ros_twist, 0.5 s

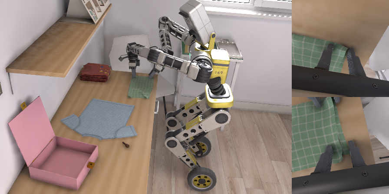R 355 -120 17, 51 1 -86, -1 -100 -1, 35. L 470 -113 14, -10 0 -100, -1 -100 0, 32. Base. Camera 295 1763 1002, 4 -85 -53, -99 -8 6

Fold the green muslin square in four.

right_twist: {linear: {x: 0.001, y: 0.000, z: 0.000}, angular: {x: 0.00, y: -0.01, z: 0.00}}
right_gripper: {position: 0.029}
left_twist: {linear: {x: -0.001, y: 0.000, z: -0.002}, angular: {x: -0.01, y: -0.01, z: 0.01}}
left_gripper: {position: 0.025}
cmd_vel: {linear: {x: 0.000, y: 0.000}, angular: {z: 0.000}}
